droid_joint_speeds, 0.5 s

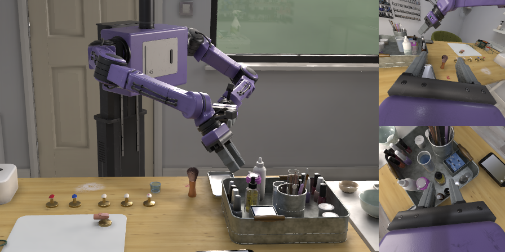R joints 93 40 72 54 95 45 -19, 763 -335 923, 61 18 -77, 29 -96 0, 35. L joints 52 34 102 106 3 7 52, 512 -105 949, 44 -89 -9, -90 -44 0, 72. Torso joints 729. Camera 1590 -1496 1483, -63 72 -30, 75 66 2

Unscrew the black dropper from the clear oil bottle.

[-0.02, -0.06, 0.01, -0.06, 0.01, 0.01, -0.01, 0.63, 0.00, 0.00, 0.00, 0.00, 0.00, 0.00, 0.00, 0.23, 0.000]
